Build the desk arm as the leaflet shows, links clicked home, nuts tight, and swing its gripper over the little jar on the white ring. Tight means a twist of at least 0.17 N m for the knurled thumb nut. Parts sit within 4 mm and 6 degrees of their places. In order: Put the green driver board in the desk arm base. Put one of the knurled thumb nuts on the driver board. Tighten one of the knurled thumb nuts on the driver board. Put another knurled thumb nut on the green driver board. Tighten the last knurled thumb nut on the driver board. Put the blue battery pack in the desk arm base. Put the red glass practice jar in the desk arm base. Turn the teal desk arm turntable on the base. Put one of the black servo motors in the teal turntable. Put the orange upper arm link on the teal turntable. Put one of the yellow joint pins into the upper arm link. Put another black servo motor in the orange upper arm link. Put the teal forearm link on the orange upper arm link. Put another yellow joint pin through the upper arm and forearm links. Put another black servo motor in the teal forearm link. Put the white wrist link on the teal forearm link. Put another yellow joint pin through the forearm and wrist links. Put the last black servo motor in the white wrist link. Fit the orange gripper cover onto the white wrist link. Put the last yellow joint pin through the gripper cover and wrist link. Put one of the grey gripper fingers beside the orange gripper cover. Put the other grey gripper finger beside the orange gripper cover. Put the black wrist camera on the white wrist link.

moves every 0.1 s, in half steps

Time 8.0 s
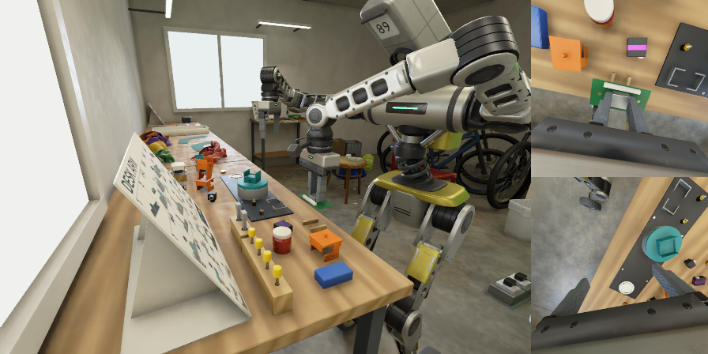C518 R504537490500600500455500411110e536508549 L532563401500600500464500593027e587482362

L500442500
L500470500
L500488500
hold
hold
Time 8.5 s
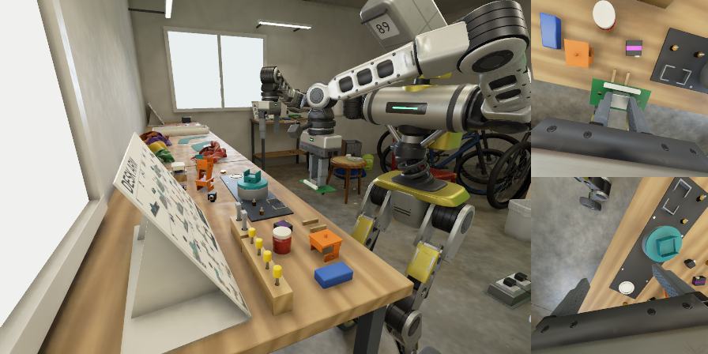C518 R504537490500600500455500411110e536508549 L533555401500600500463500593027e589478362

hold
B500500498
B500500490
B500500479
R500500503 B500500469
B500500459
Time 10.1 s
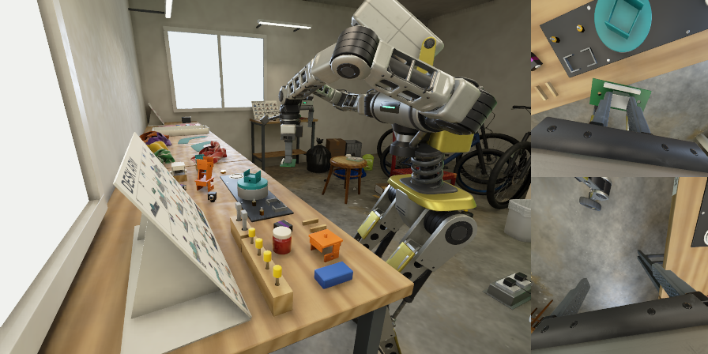C518 R545537552500600500413500451110e605508583 L520555462500600500521500598027e545479398

R500500500500500500500 B500500432
B500500438
R499500498 B500500445
B500500453
B500500463
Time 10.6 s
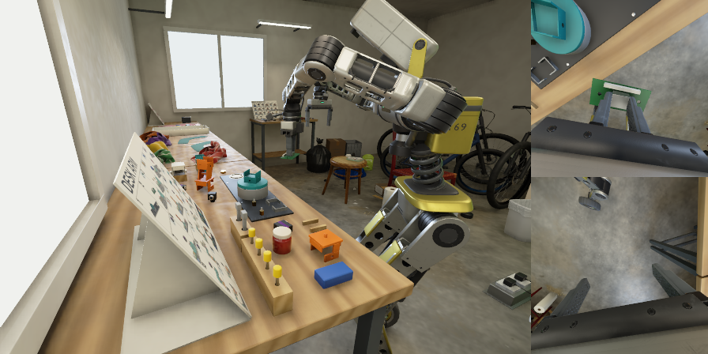C518 R569538567500600500404500472110e635508584 L524555486500600500542500591027e534479417

B500500473
L499500498 B500500484
R497500500 B501500494
L499500498 B509500499
L499500498 B522500500
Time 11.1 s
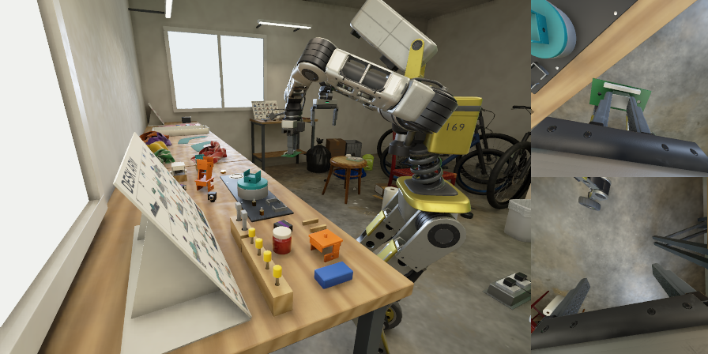C518 R575537570500600500403500477110e640508584 L526555491500600500547500588027e531478423

B536500500
R496502501 B547500500
B555500500
B560500500
B560500500
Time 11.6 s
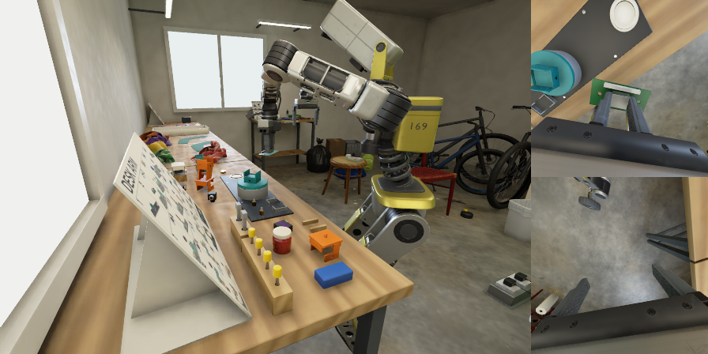C518 R549537578500600500403500477110e615508591 L500555499500600500547500588027e506478430

B555500499
B547500499
B536500500
B523500500
B509500501
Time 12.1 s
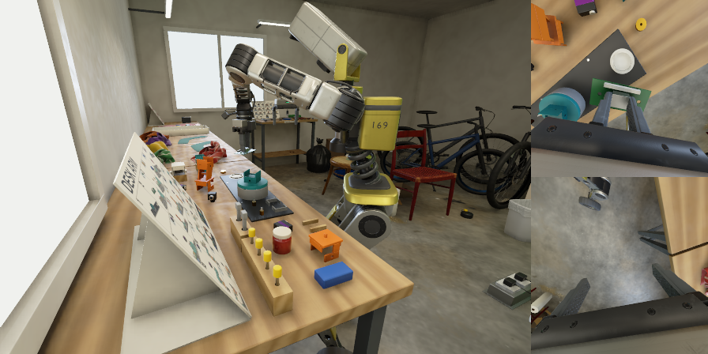C518 R526538585500600500403500477110e593508598 L477555506501600500547500588027e484479437

B501500505
B498500513
B499500523
B500500534
R499500498500498500500 L499500498 B501500543
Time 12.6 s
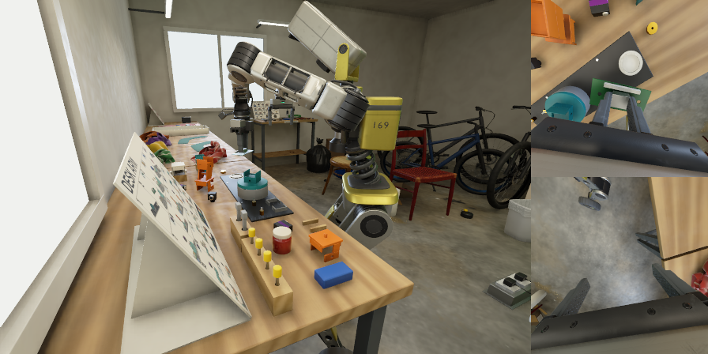C518 R519537581500600500404500471110e584508599 L475555499500600500542500591027e486478431

B501500550
R499500498 L499500498 B501500557
B500500564
R499500498 B500500570
B500500574
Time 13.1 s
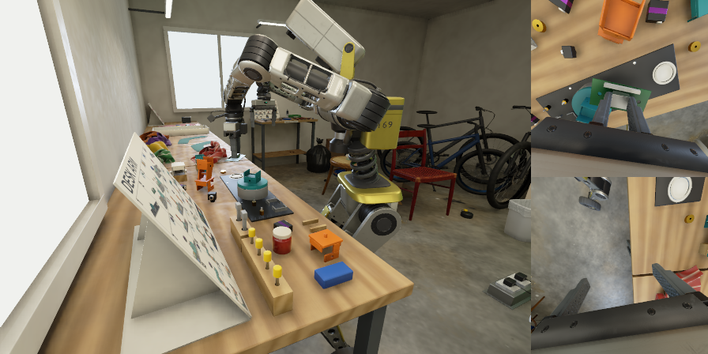C518 R495537565500600500414500449110e554508597 L471555475500600500520500598027e497478411

B500500577
L502500499 B500500579
B500500580
B500500579
B500500577
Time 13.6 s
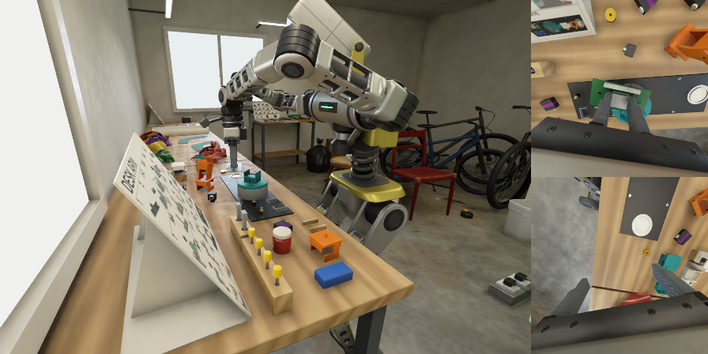C518 R469538536500600500433500426110e516508584 L474555442500600500490500599027e517478389

B500500574
B500500570
B500500565
B500500559
B500500552
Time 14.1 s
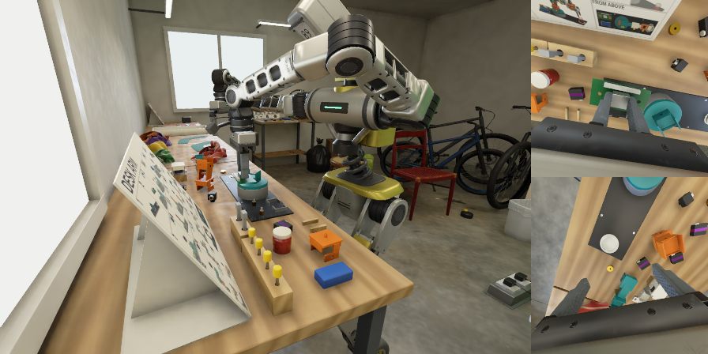C518 R455538505500600500454500411110e488508564 L484555417500600500465500594027e540478376

B500500544
L498500501 B500500535
R500500503 B500500525
B500500515
R500500503 L500500503 B500500506
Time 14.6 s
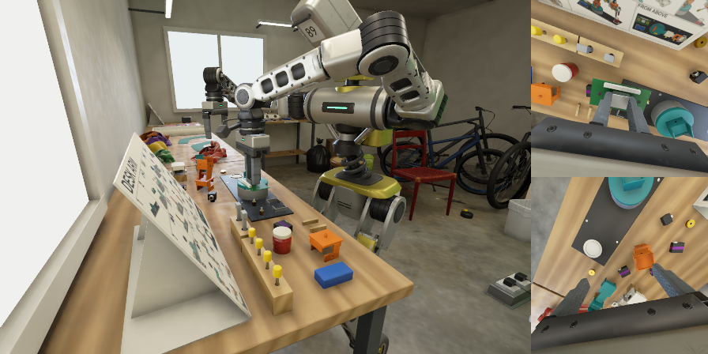C518 R452537491500600500465500406110e478508553 L490555406500600500454500589027e551479373

hold
hold
hold
hold
L501498514500502500500
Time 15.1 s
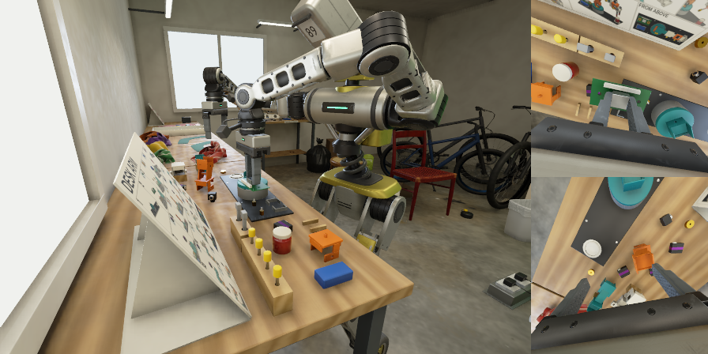C518 R452537491500600500465500406110e478508553 L490555406500600500454500589027e551479373

L505502532500504500500
L508528552500508500500
L507556565500510500500
L508574569500510500500
L509576564500510500500
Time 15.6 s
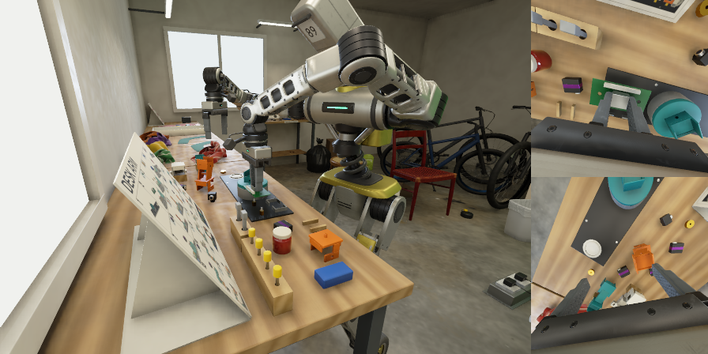C518 R452538491500600500465500406110e478508553 L492567422501600500461500592027e544482379

L506564544500508500500
L500548520501504502500
L499526506
hold
hold
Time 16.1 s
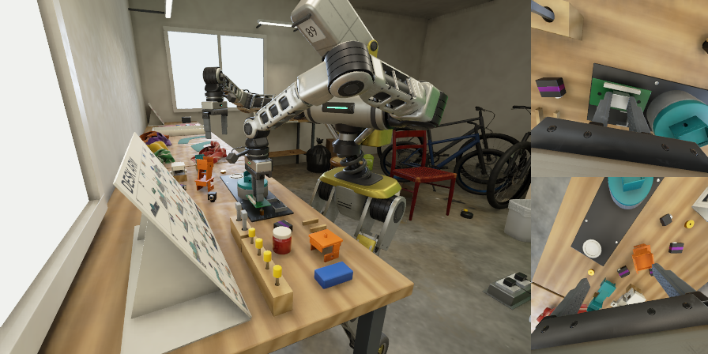C518 R452537491500600500465500406110e478508553 L493576426500600500463500593027e540488383

hold
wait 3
L502500499
L500504497
L499508498
L499510498
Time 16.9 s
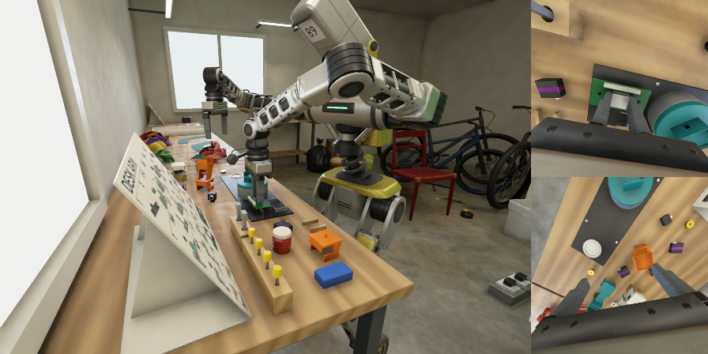C518 R452537491500600500465500406110e478508553 L493577426500600500463500593027e540488383

L500510500
L500510500
L500510500
L500512500
L500512500
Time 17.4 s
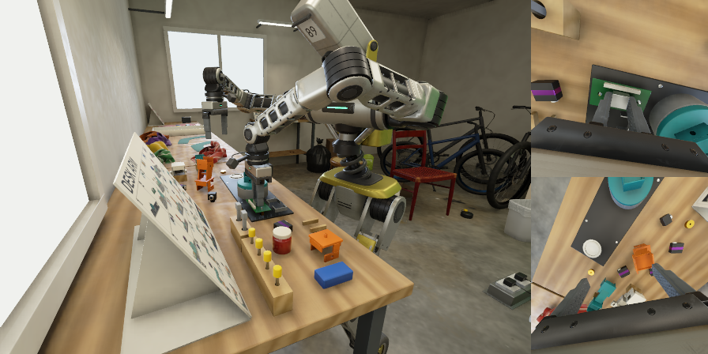C518 R452537491500600500465500406110e478508553 L493580426500600500463500593027e539490383

L500510500
L500508500
hold
hold
L500500500
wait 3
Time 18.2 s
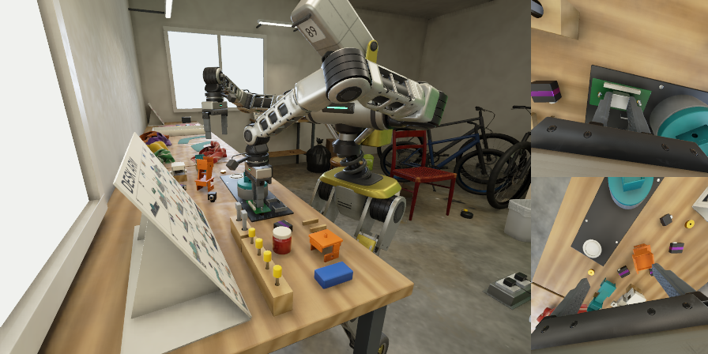C518 R452538491500600500465500406110e478508553 L493581426500600500463500593027e539491383

L500500500500500500515
L500500500500500500511
hold
hold
hold
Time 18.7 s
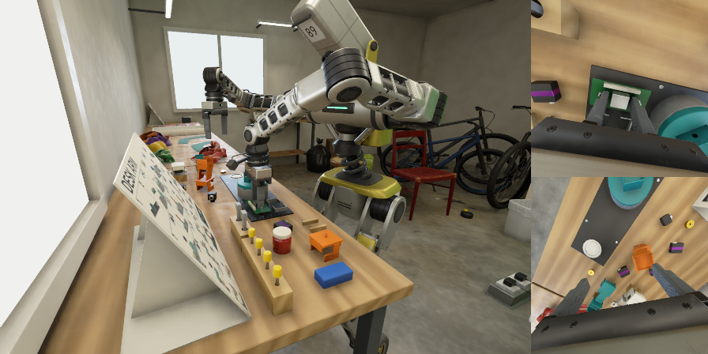C518 R452537491500600500465500406110e478508553 L493581426500600500463500593038e539491383

R499484493500502500500 L502484499
R497468482500506500500 L505462496500498500500
R492474461500512500500 L520448480500492500500
R487494437500516500460 L538442461500488500500
R482522415500522500460 L556440441500484500500
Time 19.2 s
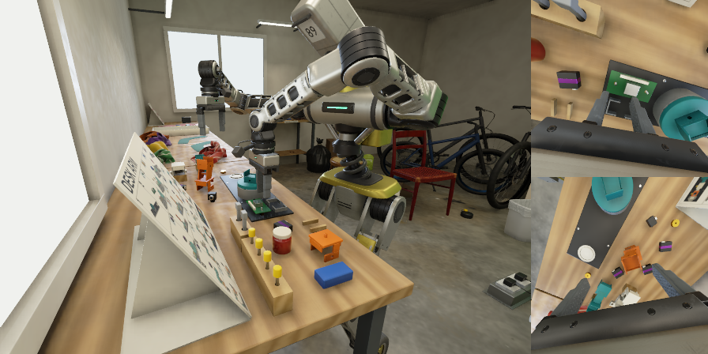C518 R449534480500600500456500410096e471508545 L499569420500600500457500590038e545483378

R478546400500526500460 L567444430500482500500
R477560399500528500466 L574448422500480497500
R478568400498530501500 L577450420500478497500
R480572402498532501500 L578452421499476498500
R479574405498532501500 L578454421499474498500e610470455
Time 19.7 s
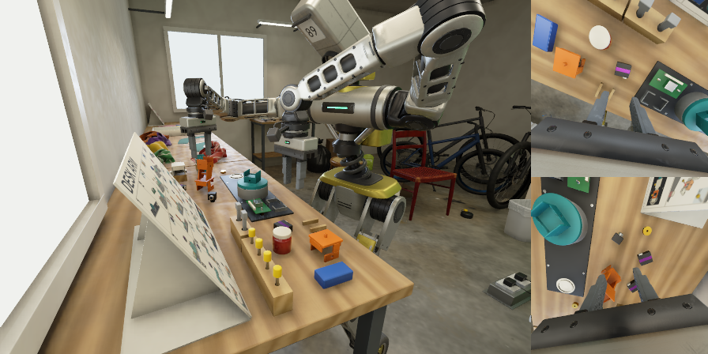C518 R443551453500600500432500426047e461515522 L519555399500600500440500580038e570471361

R479578405498530501500 L577456420502474499500e615480462
R479580408498528501500 L579456419500474497500
R481584416501526502500 L579458419499474498500
R484584427500524503500 L579458419499476498500
R490574452498516501500 L579458419499476498500e620542478
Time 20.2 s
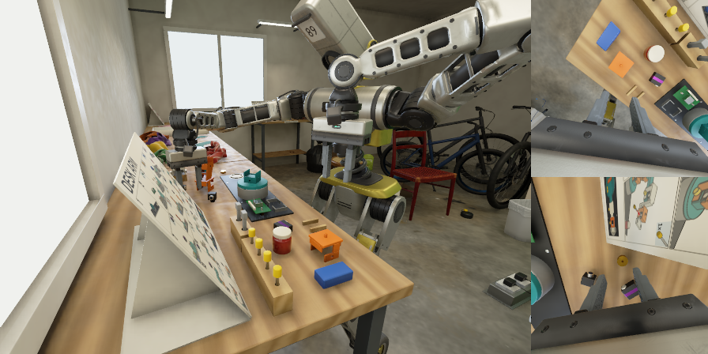C518 R439573431500600501417500445047e459523500 L540543377499600500422499563038e603471353

R494558479498510501500 L579460416499474498500e615566479
R496536495 L581464415500474497500e605570489
R499514498 L581466415500476497500e595560502
L581472415499478498500e584558511
L582478413499478498500e574560514
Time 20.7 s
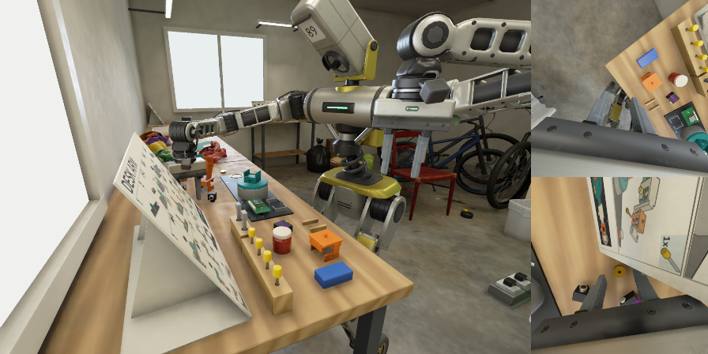C518 R438579429499600500415500447047e460527498 L562534354499600500410499544038e631488351

L579490419499480498500
L570504428499482498500
L551520448500486497500
L528530468499492496500
L513524485498496497500
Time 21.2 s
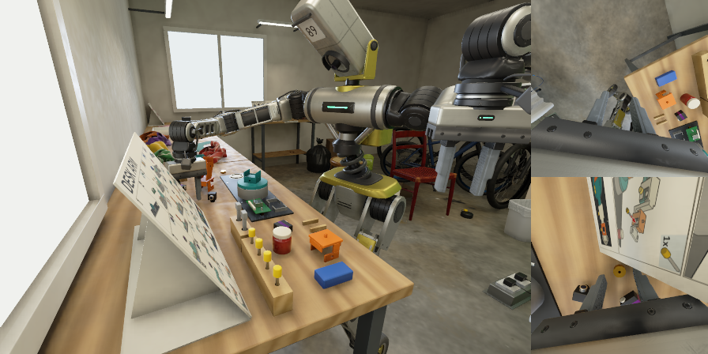C518 R438579429499600500415500447047e460527498 L575537340500600500405500533038e643502354

L504510495499498498500
L502502499
hold
hold
R500510500
R498524501
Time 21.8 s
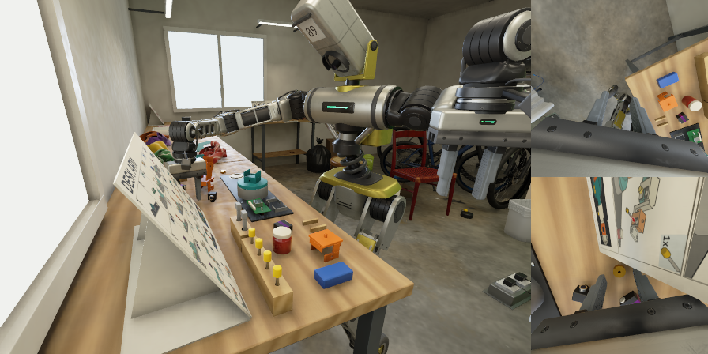C518 R438580429499600500415499447047e460527498 L576538340500600500405500532038e643502354

R500530503
R500526503
R500516503
hold
hold
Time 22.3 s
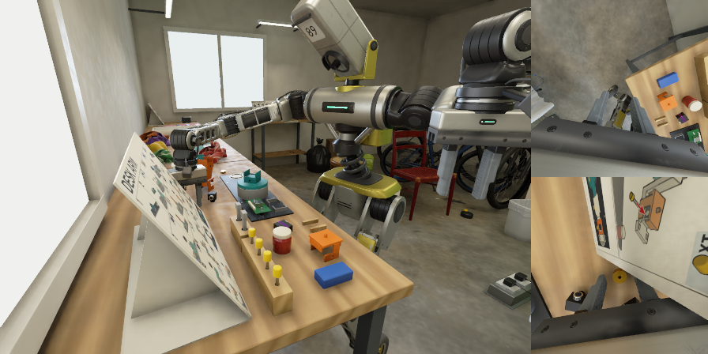C518 R438585430499600500415500447047e461529498 L576538340500600500405500532038e643502354

R500500500500500500460
R500500500500500500460
R500500500500500500467
hold
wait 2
R500472497489502496500
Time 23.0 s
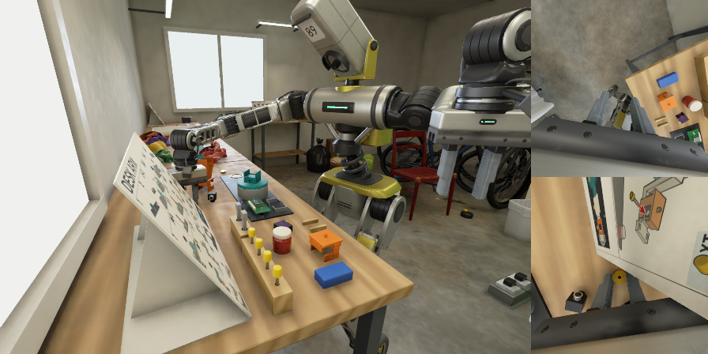C518 R438585430499600500415500447024e461529498 L576538340500600500405500532038e643502354

R504442495478504492500
R507412492467506490500
R510394487457506490500
R516382485457504493500
R525380486460500498500
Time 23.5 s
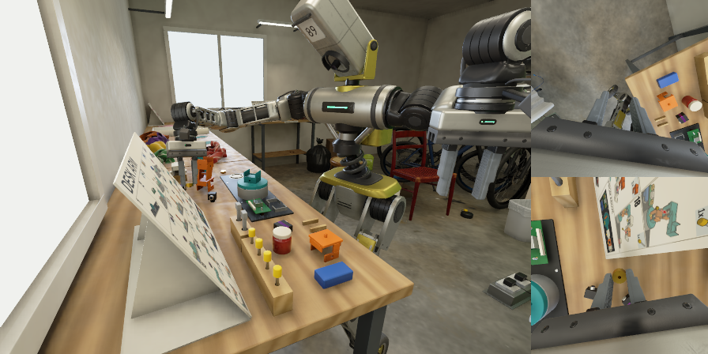C518 R440564428505596472413491452024e460524511 L576538340500600500405500532038e643502354

R531380484463498501500
R538384483467496503500
R549390485471492505500
R562398482473488508500
R575416480480484510500
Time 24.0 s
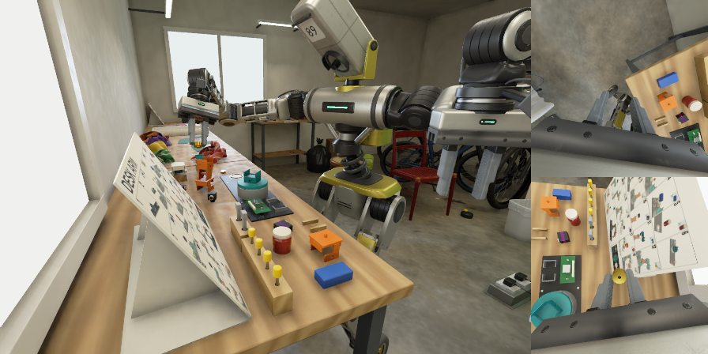C518 R452530423504581442416471454024e460518518 L576538340500600500405500532038e643502354

R587440478487480510500e495480491
R595476479497478510500
R596512481506476508500
R593550483518476507500
R587576488528476506500
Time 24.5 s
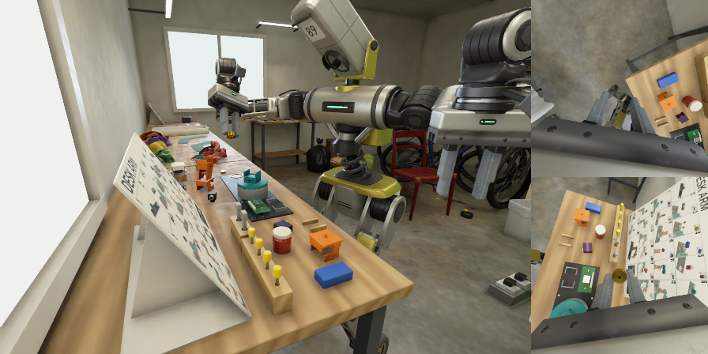C518 R478527417510583444430466437024e459516510 L576538340500600500405500532038e643502354

R575594492533480507500
R562604495536482507500
R550612499539486508500
R538614503541490511500
R526612505539492515500
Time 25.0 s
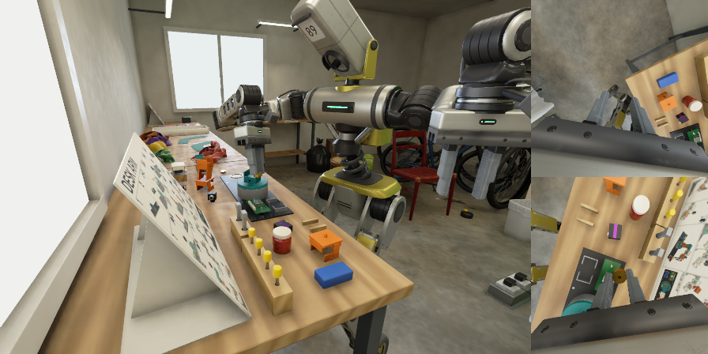C518 R494556416509597478443487419024e460522492 L576538340500600500405500532038e643502354

R516604505535494516500
R506582505527496512500
R501556504516498508500
R500528503506500505500
R500508500
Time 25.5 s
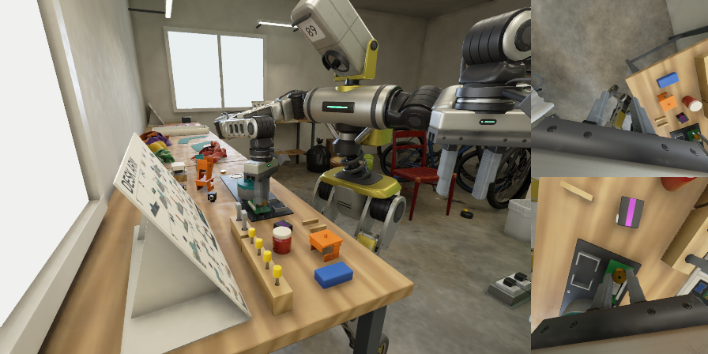C518 R496575418500600500447500415024e464527482 L576538340500600500405500532038e643502354

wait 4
R500500500
hold
hold
R498500501
R496500505
R496502505
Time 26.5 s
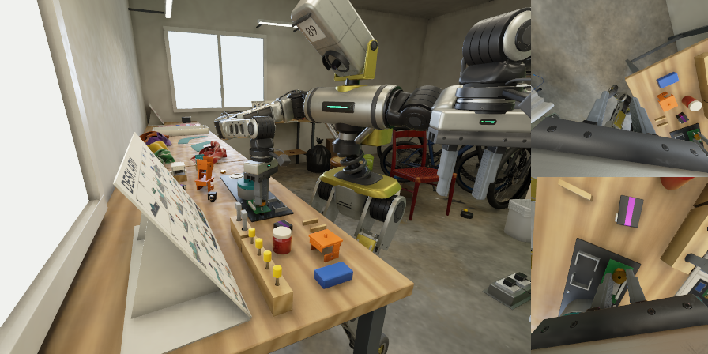C518 R495575418499600500447499415024e463527482 L576538340500600500405500532038e643502354

R500506503
R500508500
R500510500
R500510500
R500510500
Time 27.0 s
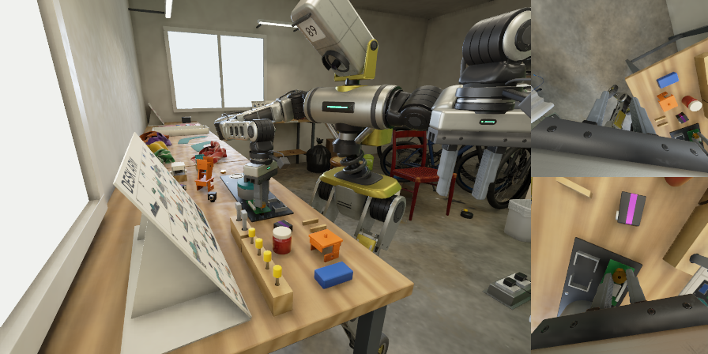C518 R495578418499600500447499415024e464528483 L576538340500600500405500532038e643502354

R500508500
R500508500
R498510501
R500500500
hold
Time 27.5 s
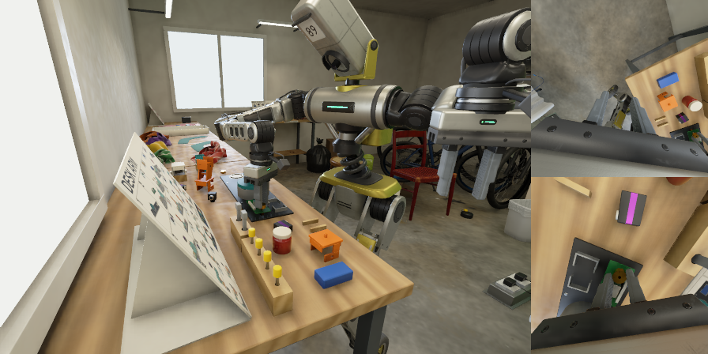C518 R495578418499600500447500415024e464528483 L576538340500600500405500532038e643502354

hold
hold
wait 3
R498498501
R498494501
hold
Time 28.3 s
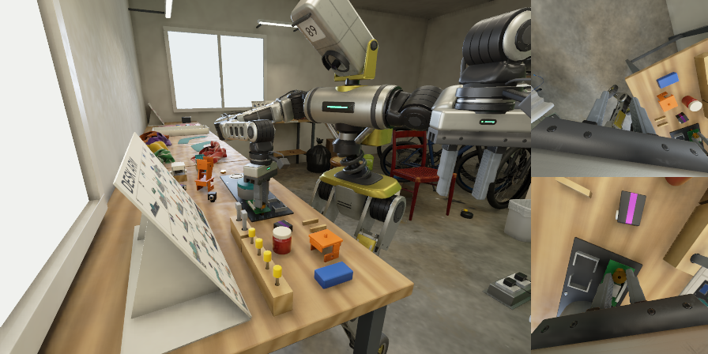C518 R495578418499600500447499415024e463528483 L576538340500600500405500532038e643502354

R500500500
R500504500
R500508500
R498508501
R498508501
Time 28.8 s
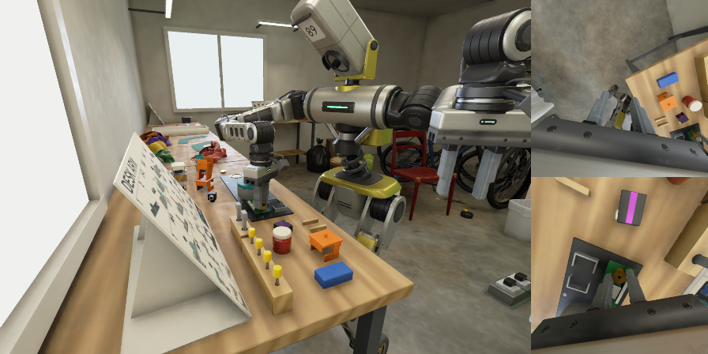C518 R495579418500600499447499415024e464529483 L576538340500600500405500532038e643502354

hold
R498504501
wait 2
R500502503502546499504
R500502503502594499500
R500500503502610499500
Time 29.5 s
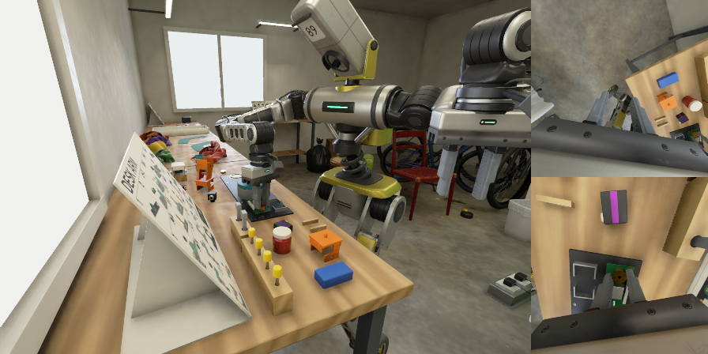C518 R495579418500600500422500438024e464530483 L576538340500600500405500532038e643502354

R500500503502612499500
R498500501502612499500
R498500501502598499514
R499500498500526500505
R502500493500448500500
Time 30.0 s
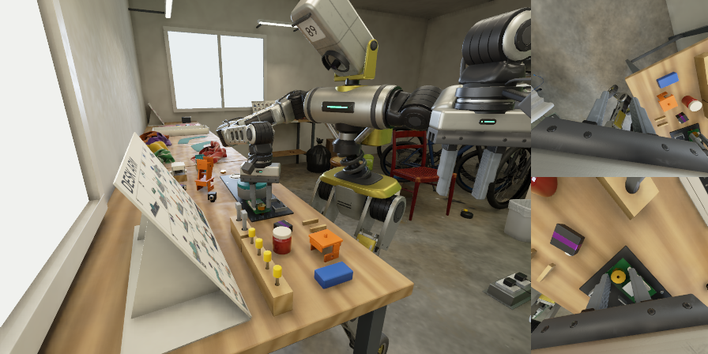C518 R495579418500600500401500511029e465534483 L576538340500600500405500532038e643502354

R505500494500410500500
R506500495500404500500
R504500499500404500500
R503500500500404500500
R502500503500404500500
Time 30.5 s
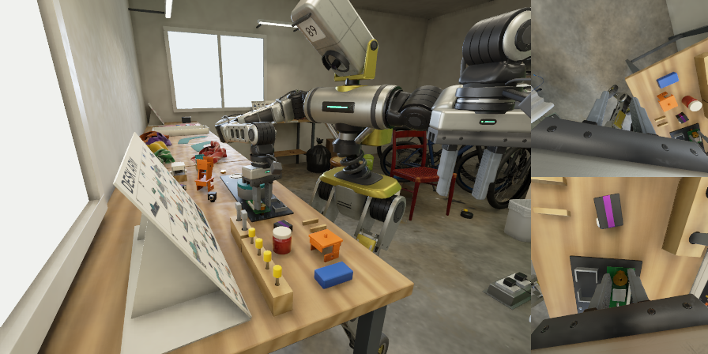C518 R496579417500600501422500437029e464530481 L576538340500600500405500532038e643502354

R502500503500418500488
R501500502500490500500
R499500498499566498500
R498500497499602498500
R496500498500610500500
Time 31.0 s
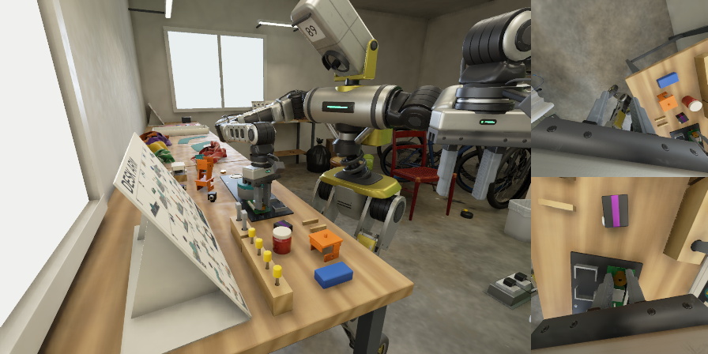C518 R496579417500600500422500438023e464530482 L576538340500600500405500532038e643502354

R496500498500610500500
R494500499500610500500
R494500499500610500500
R494500502502594499515
R498500501500518500506
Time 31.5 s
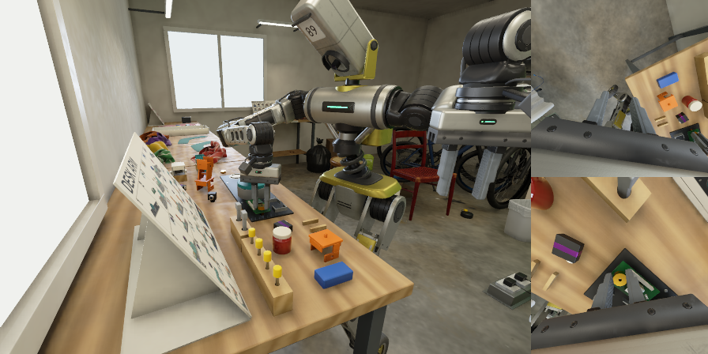C518 R495579417500600500405500531027e466534482 L576538340500600500405500532038e643502354

R502500499500436500500
R504500499500398500500
R506500501500392500500
R507500502500392500500
R505498504500392500500
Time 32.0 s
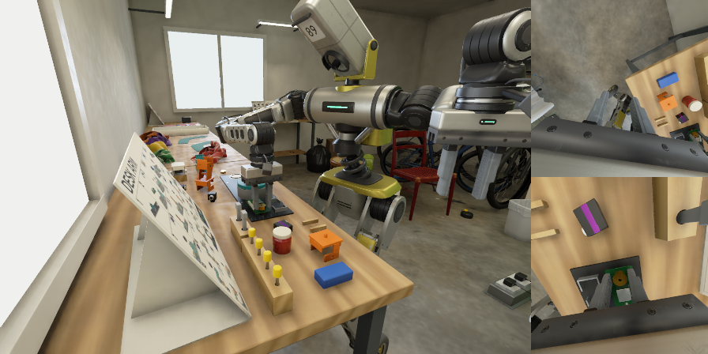C518 R496579417500600500412500452029e465530481 L576538340500600500405500532038e643502354

R505500504500390500500
R502500503500406500488
R500500500500482500500
R499500498500564500500
R498500497500602500500
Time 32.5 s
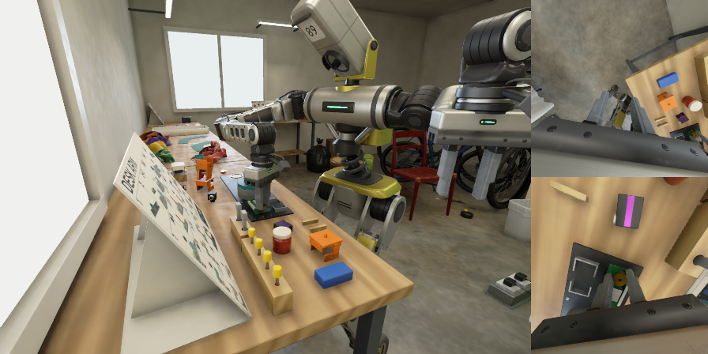C518 R496579417500600500435500424024e464529481 L576538340500600500405500532038e643502354

R496500498500608500500
R496500498499608498504
R494500499499610498500e508524504
R494500499500610500500
R494500502502594499514
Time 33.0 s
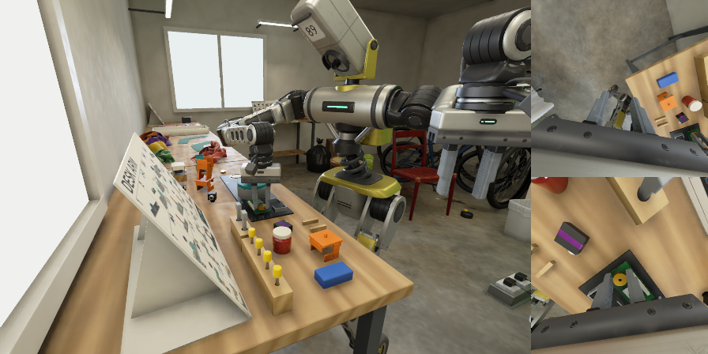C518 R495579417500600500401500516024e466534482 L576538340500600500405500532038e643502354

R497500500500518500505
R503500500500436500500
R507500499500398500500
R506500501500392500500
R506500501500390500500
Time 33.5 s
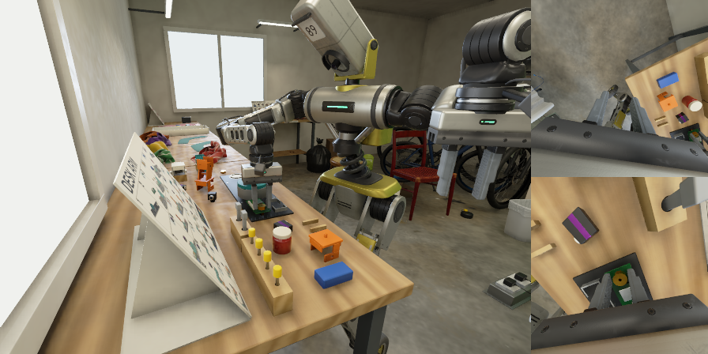C518 R496579417500600500404500471029e465532482 L576538340500600500405500532038e643502354

R504500502498390501500
R504500505500392500500
R504500505500408500488
R500500500500482500500
R499500498500562500500
